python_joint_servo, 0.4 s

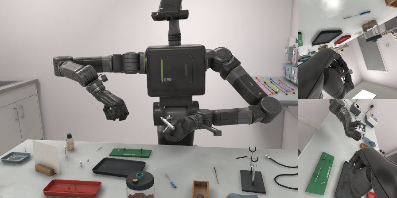R joints 102 84 -104 123 114 -53 -40, 337 -257 152, 3 5 -100, 33 94 6, 5, tips 18 33 106, 18 62 108, 6 43 74, -10 40 66, -21 39 60. L joints 41 35 -77 117 -41 -27 -75, 444 -48 167, 66 -48 58, -21 62 75, 0, tips 18 -35 106, 19 -55 108, 7 -45 62, -11 -43 55, -23 -42 51. Torso joints 370. Base. Camera 1377 -72 502, -97 -5 -24, -4 100 -4
right.servo_j([1.776, 1.462, -1.821, 2.155, 1.986, -0.930, -0.698])
right.gripper.move(0.005)
right.move_thumb(0.018, 0.033, 0.106)
right.move_index(0.018, 0.062, 0.108)
right.move_middle(0.006, 0.043, 0.074)
right.move_ring(-0.010, 0.040, 0.066)
right.move_little(-0.021, 0.039, 0.060)
left.servo_j([0.712, 0.603, -1.345, 2.034, -0.711, -0.476, -1.306])
left.gripper.move(0.000)
left.move_thumb(0.018, -0.035, 0.106)
left.move_index(0.019, -0.055, 0.108)
left.move_middle(0.007, -0.045, 0.062)
left.move_ring(-0.011, -0.043, 0.055)
left.move_little(-0.023, -0.042, 0.051)
torso.move(0.370)
base.move(0.000, 0.000, 0.000)

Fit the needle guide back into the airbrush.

right.servo_j([1.614, 1.612, -1.906, 2.028, 2.118, -0.951, -1.225])
right.move_index(0.018, 0.061, 0.107)
right.move_little(-0.022, 0.039, 0.060)
left.servo_j([0.669, 0.612, -1.294, 1.895, -1.356, -0.341, -1.425])
left.move_thumb(0.021, -0.055, 0.094)
left.move_index(0.024, -0.035, 0.090)
left.move_little(-0.022, -0.042, 0.050)
